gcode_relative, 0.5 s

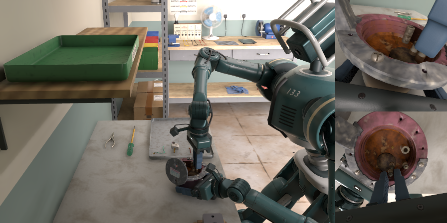R 417 28 99, 0 0 -100, 21 -98 0, 13. L 449 35 24, 70 -65 -29, -68 -74 2, 99. Base. Camera 568 956 703, -4 -92 -39, -100 5 -1

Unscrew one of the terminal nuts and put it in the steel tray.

T1 G91 G1 X0.8 Y2.0 Z0.2 A-0.1 B0.4 C-44.1 S12.7
T2 G91 G1 X0.0 Y0.0 Z0.0 A0.0 B0.0 C0.0 S88.9
